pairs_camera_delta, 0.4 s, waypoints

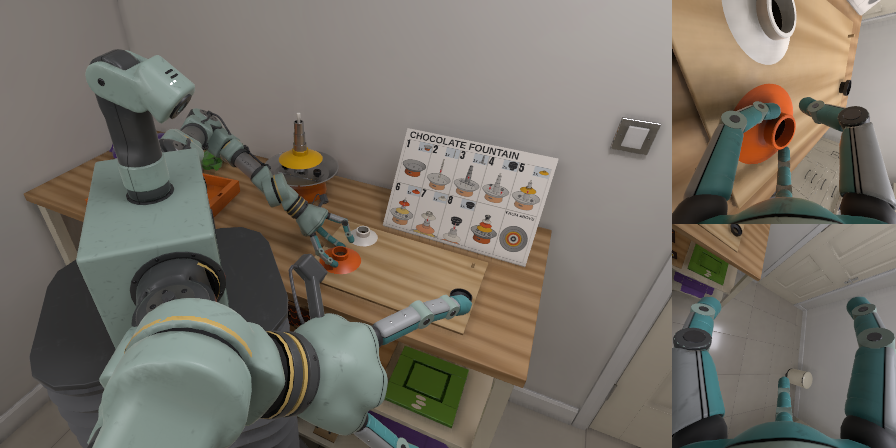R 71 142 438, 69 20 70, 70 8 -71, 142, tips 0 -82 147, 71 41 147, -71 41 147. L 18 60 1232, 74 63 22, 67 -68 -30, 55, tips 0 28 147, 12 -7 146, -56 -33 147. Camera 820, 0 -81 -59

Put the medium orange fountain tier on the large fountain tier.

R: position x=+0 y=+0 z=+0 rotation rx=+0.0 ry=-0.1 rz=-0.1 | L: position x=+0 y=+0 z=+0 grip=-8 thumb thumb_x=+0 thumb_y=+0 thumb_z=+0 index index_x=+0 index_y=+0 index_z=+0 middle middle_x=+12 middle_y=+7 middle_z=+1
